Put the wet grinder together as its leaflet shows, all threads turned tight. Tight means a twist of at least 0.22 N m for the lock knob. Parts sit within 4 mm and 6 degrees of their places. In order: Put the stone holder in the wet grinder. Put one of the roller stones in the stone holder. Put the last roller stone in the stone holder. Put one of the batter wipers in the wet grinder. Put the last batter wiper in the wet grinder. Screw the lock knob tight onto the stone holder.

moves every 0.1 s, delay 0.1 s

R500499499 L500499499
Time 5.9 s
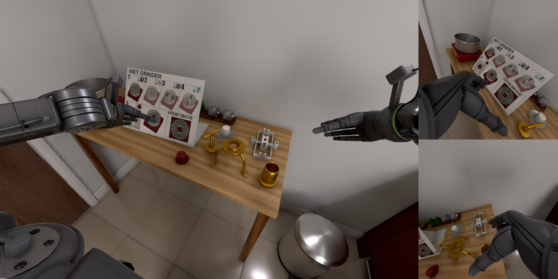C543 R567565330429559538566537565081t513490603i518589604m503590605r489590602l476588586e622552237 L450574354561562549573480435081t513510603i518411604m503411605r489410602l476412586e380542272 E525542

R500498499 L500498499
R500495499e500495500 L500494499e500496501
R500489498e500490500 L500489499e500490501
R500483498e500483500 L500483498e500483501
R500477498e500477500 L500477498e500477501
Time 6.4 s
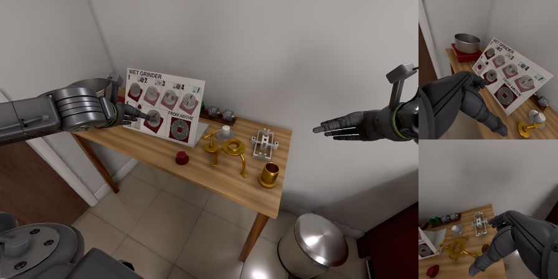C543 R567565330429560538566537565081t513490603i518589604m503590605r489590602l476588586e622552237 L450573354561562549573480435081t513510603i518411604m503411605r489410602l476412586e380542272 E525542

R500471499e500472500 L500471498e500472501
R500465499e500469501 L500465499e500470501
R501462499e499467501 L500462499e500469501
R500464499e500468501 L500464499e500470501
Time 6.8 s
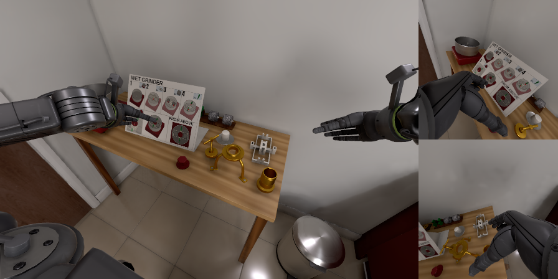C543 R567565330429560538566537565081t513490603i518589604m503590605r489590602l476588586e622552237 L450573354561562549573480435081t513510603i518411604m503411605r489410602l476412586e380543272 E525542

R500466499e500468501 L501465499e500470501
R500471499e500472500 L501471499e500472501
R500474499e500474500 L501473499e500475501
R500476498e500477500 L500476499e500477501
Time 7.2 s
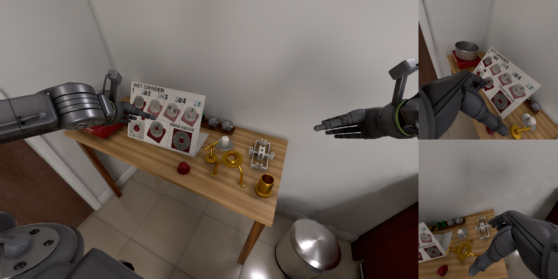C543 R567563330429560538566537565081t513490603i518589604m503590605r489590602l476588586e622552237 L450572354561562549573480435081t513510603i518411604m503411605r489410602l476412586e380542272 E525542

R500476498e500477500 L500476498e500477501
R500473498e500475500 L500474498e500475501
R500473499e500474500 L500473498e500474501
R501473499e500473500 L500473499e500473501
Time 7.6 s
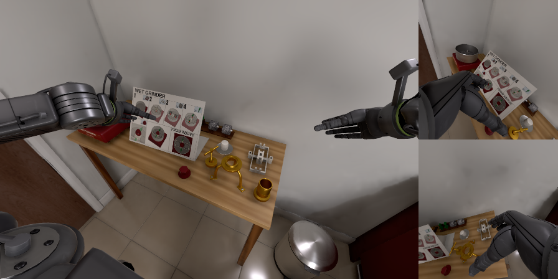C543 R567563330429560538566537565081t513490603i518589604m503590605r489590602l476588586e622552237 L450572354561562549573480435081t513510603i518411604m503411605r489410602l476412586e380542272 E525542

R500474499e500474500 L500473499e500474501
R500474499e500475500 L500474499e500475501
R500475498e500476500 L500474499e500476501
R500475498e500476500 L500475498e500476501
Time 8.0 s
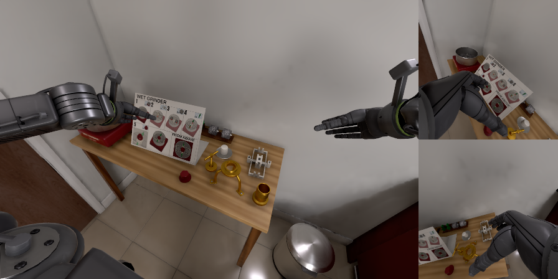C543 R567563330429560538566537565081t513490603i518589604m503590605r489590602l476588586e622552237 L450572354561562549573480435081t513510603i518411604m503411605r489410602l476412586e380542272 E525542

R500474498e500475500 L500474498e500475501
R500472499e500474501 L500473498e500474501
R500472499e500473501 L500471499e500473502
R500471499e500471500 L500471499e500472502
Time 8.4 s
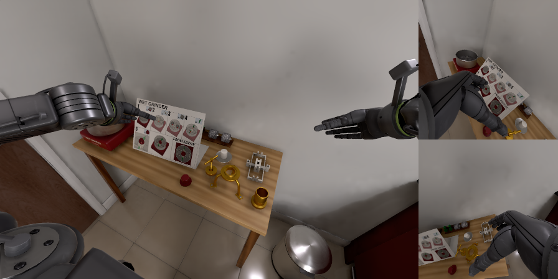C543 R567563330429560538566537565081t513490603i518589604m503590605r489590602l476588586e622552237 L450572354561562549573480435081t513510603i518411604m503411605r489410602l476412586e380542271 E525542

R501470498e500470500 L500469499e500470502
R501471498e500470500 L500470498e500469501
R500473498e500471499 L501473498e500469501
R500479498e500476500 L501479498e500474501
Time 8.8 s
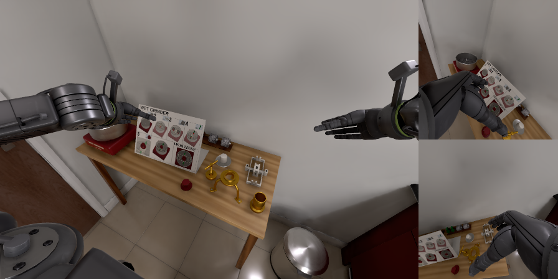C543 R567564330429560538566537565081t513490603i518589604m503590605r489590602l476588586e622552237 L450572354561562549573480435081t513510603i518411604m503411605r489410602l476412586e380543271 E525542

R500485499e500483500 L500486499e500482502
L500492499
hold
hold
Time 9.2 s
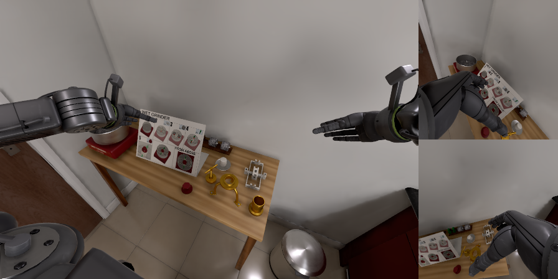C543 R567565330429560538566537565081t513490603i518589604m503590605r489590602l476588586e622553237 L450574354561562549573480435081t513510603i518411604m503411605r489410602l476412586e380543272 E525542

hold
E499503
E493520
E484545
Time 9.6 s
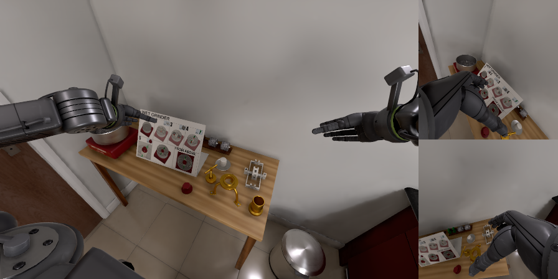C543 R567566330429560538566537565081t513490603i518589604m503590605r489590602l476588586e622553237 L449574354561562549573480435081t513510603i518411604m503411605r489410602l476412586e380543271 E524542

E477564
E477565
E484545
hold
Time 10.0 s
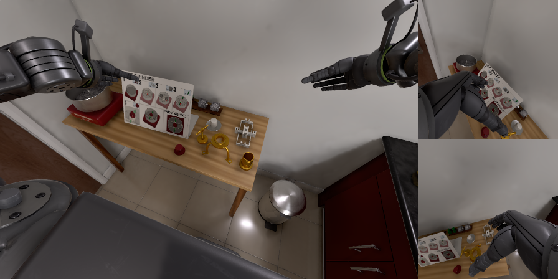C556 R558561338426560532561537570081t513490603i518589604m503590605r489590602l476588586e621548250 L439569352557562554578480441081t513510603i518411604m503411605r489410602l476412586e377538264 E520556

hold
hold
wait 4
Lr500502500
Li501500500m501500500r500521501l501508504
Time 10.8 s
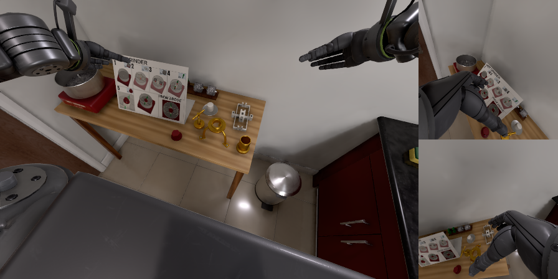C559 R556560340426560531559537571081t513490603i518589604m503590605r489590602l476588586e621547253 L437568352556562555579480443081t513510603i518411604m503411605r489410602l476412586e376537263 E519559

Li502500500r501546487l503534504
Lm502500500r502550465l506552486
Lr502534455l505544465
Ll503522463
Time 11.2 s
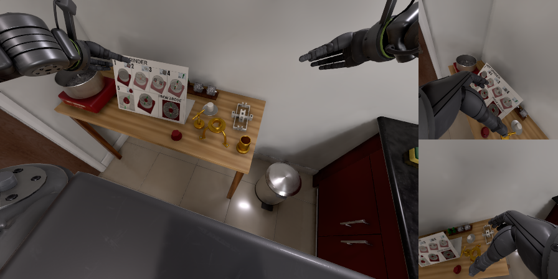C559 R556560340426560531559537571081t513490603i518589604m503590605r489590602l476588586e621547253 L437568352556562555579480443081t513510603i520411604m505411605r491461580l480457583e376537263 E519559

hold
Lr500500496l500500493
B500501499
Lr500500499l501500498 B502505493
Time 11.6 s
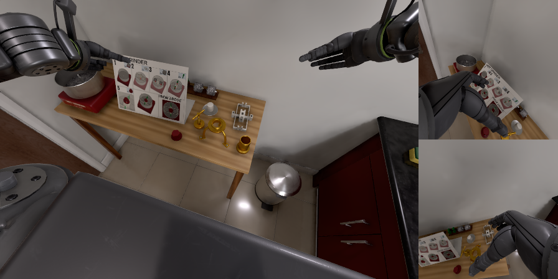C559 R556560340426560531559537571081t513490603i518589604m503590605r489590602l476588586e621547253 L437568352556562555579480443081t513511603i520411604m505411605r492467557l482468553e376537263 E519559

Lr500500499 B505514483
B510524471
B514533460
Ll500499499 B518541450
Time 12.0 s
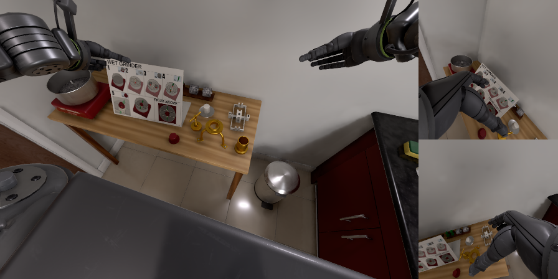C559 R556560341426559531559537572081t513490603i518589604m503590605r489590602l476588586e620547255 L437568353555562555579480443081t513511603i520411604m505411605r492467556l483468551e376537262 E519559

B520548442
B523554434
B526558429
B528560425
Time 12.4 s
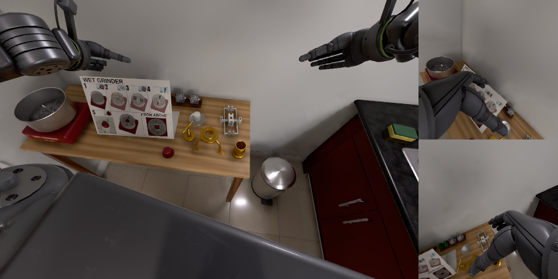C559 R556560341426560531559537571081t513490603i518589604m503590605r489590602l476588586e622547255 L437568352556562555579480443081t513511603i520411604m505411605r492467556l482467550e378537258 E519559

B528561423
B528561423
B527560426
B525556431
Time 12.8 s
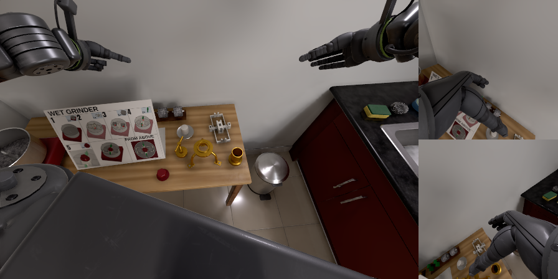C559 R556560340426560531559537571081t513490603i518589604m503590605r489590602l476588586e623547254 L437569352556562555579480443081t513511603i520411604m505411605r492467556l482467550e378537258 E519559

B522551436
B520545444
B516539453
B512530463
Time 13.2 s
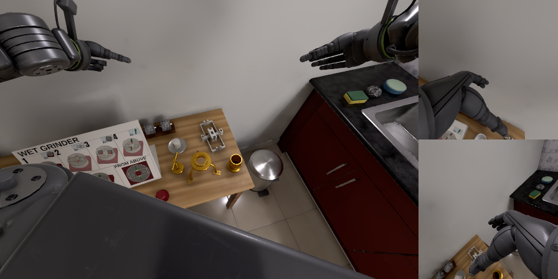C560 R557560340426560531559537571081t513490603i518589604m503590605r489590602l476588586e623547253 L437569352556562555579480443081t513511603i520411604m505411605r492467556l482467550e378537259 E519559

B508521474
B505512486
hold
hold
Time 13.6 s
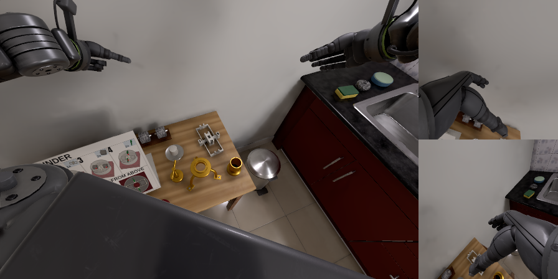C560 R557560340426560531559537571081t513490603i518589604m503590605r489590602l476588586e622547252 L438569352556562555579480443081t513511603i520411604m505411605r492467556l482467550e377537262 E519559

hold
hold
hold
hold
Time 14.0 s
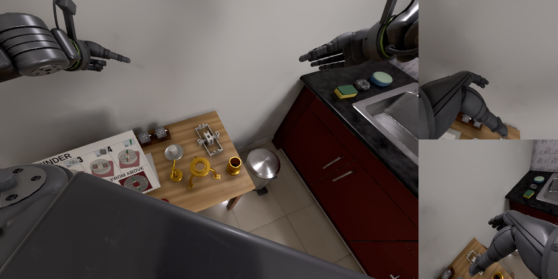C559 R556560340426559531559537572081t513490603i518589604m503590605r489590602l476588586e620547253 L437568352556562555579480443081t513511603i520411604m505411605r492467556l482467550e376537263 E519559

hold
hold
hold
hold
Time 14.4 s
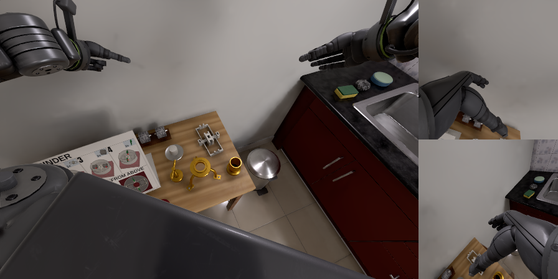C559 R556560340426560531559537571081t513490603i518589604m503590605r489590602l476588586e621547253 L437568352556562555579480443081t513511603i520411604m505411605r492467556l482467550e376537263 E519559

hold
hold
R495501498499499503500 L505508500499505502500t500497501i500505501m500503500
R489503496499498505500 L511517501499511504500t500492501i500511501m500508500
R485505495498497507500 L518530503500518508500t500488501i500514501m500512500
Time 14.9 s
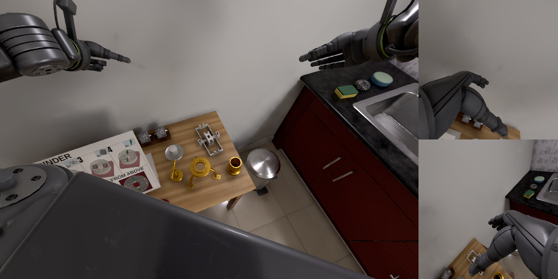C559 R556560340425559531559537571081t513490603i518589604m503590605r489590602l476588586e621547253 L437569352556562555579480442081t513510603i520412605m505411605r492467556l482467550e376537263 E519559

R483506495498497508500 L524540505502524512500t500488500i500512500m500512500
R480507495497496510500 L529549506505528516500t500489500i500511500m500512500
R476507493497496512500 L532554506509530519500t500489500i500504500m500511500
R466509489495494518500 L534557505513530521500i500504500m500505500
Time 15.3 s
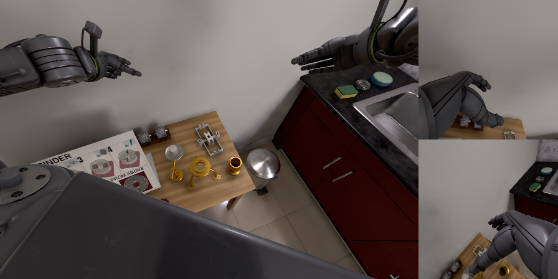C559 R551561339420554527553544572081t513490603i518589604m503590605r489590602l476588586e620549254 L444580354560568542566489425057t513496604i520429605m505425605r492467556l482467550e377540268 E519559

R457510485493493524500 L535557504516529522500t500499500i501500500
R451510481490492529500 L535557503518528522500t500489499i500506499m500505499r500499499l500500499
R449507479489492533500 L535557503520527523500t500499500i500502500m500502500r500499500l500500499
R452503477488493535500 L536558503520526525500t500490499i499506500m500506499r500500499
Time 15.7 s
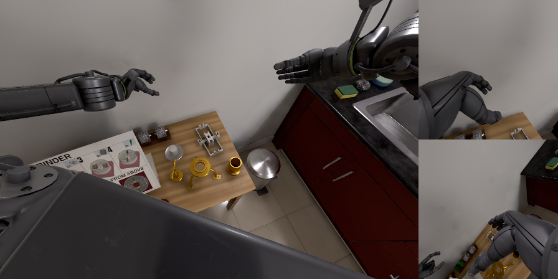C559 R538564335408535518537559572081t513490603i518589604m503590605r489590602l476588586e619555256 L454599356555576534538514409044t513489605i520432605m505432605r492466555l482467550e379549278 E519559

R456499477487494536500 L537559504519525526500t500503500i500499500m500499500r500500501l500500501
R462495477486495536500 L539560504517524527500m500499500l500500501
R468492478486495536500 L540562504514523529500
R474489479486497536500 L540563504510524530500e534544531
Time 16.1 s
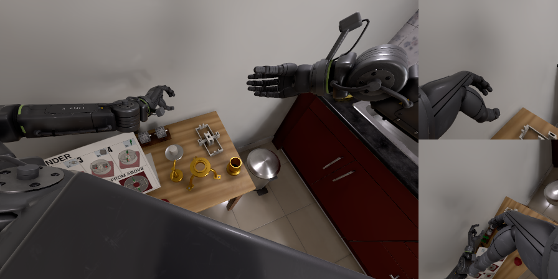C559 R523563328400500508506577563081t513490603i518589604m503590605r489590602l476588586e617564257 L465618358542583537504539408039t513485604i520434605m505434605r492466556l482467550e385564288 E519559

R480487481485498536500 L540563506506524531500
R487485483484499535500 L540562506501525531500
R492485485484499535500 L539561506498526531500
R498485487484500535500 L538559506495527529500
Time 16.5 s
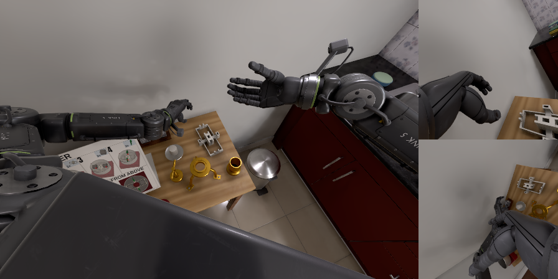C559 R516558322407464509472582549081t513490603i518589604m503590605r489590602l476588586e615574255 L477639360523591535467541415042t513487604i520433605m505433605r492466556l482467550e396577298 E519559

R503486489484501535500 L536558506493528528500
R509487491483502535500 L535557506493529526500e559503540
R514488494483502535500 L534555506493529524500
R519491495483503534500 L530550506495528519500
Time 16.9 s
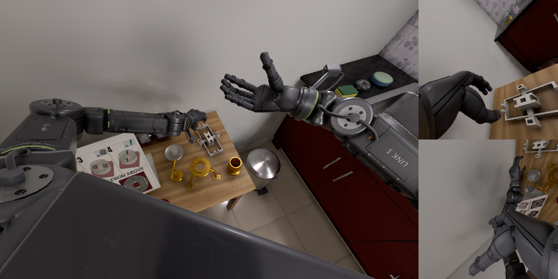C559 R516553319427434519442574535081t513490603i518589604m503590605r489590602l476588586e612585251 L488659362502597525433520428042t513487604i520433605m505433605r492466556l482467550e412582310 E519559

R523493497483504534500 L524543505497525515500
R528497497482505534500 L516532504499518510500
R530500498482505534500 L510523502500512506500
R534505498482506534500 L505513500
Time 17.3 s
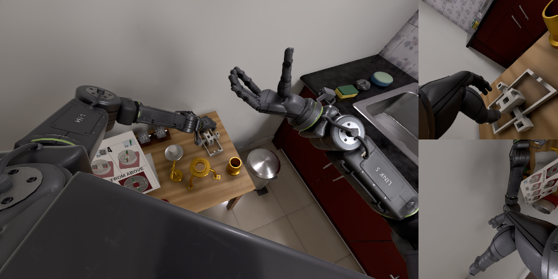C560 R524550318456418536419554525081t513490603i518589604m503590605r489590602l476588586e606599242 L496674363490597521413502450042t513487604i520433605m505433605r492466556l482467550e429582318 E519559

R537508498483506533500
R540513498482507533500 L500502498
R543517497482508533500
R545522496482509533500
